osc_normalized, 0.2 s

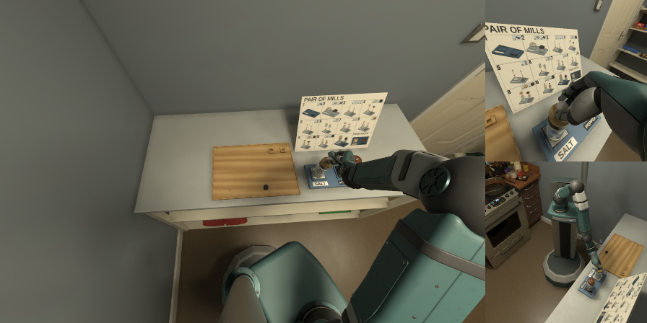R 495 389 182, -4 49 -87, 100 10 1, 19, tips 15 30 125, 24 63 126, 6 63 125. Base. Head 62 62. Camera -30 230 885, 22 42 -88, 88 -47 0

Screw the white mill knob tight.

[0.000, 0.000, 0.000, -0.005, -0.002, -0.003, 0.93, 0.000, 0.000, 0.000, 0.000, 0.000, 0.000, 0.000, 0.000, 0.000, 0.000, 0.000, 0.000, 0.000, 0.000]
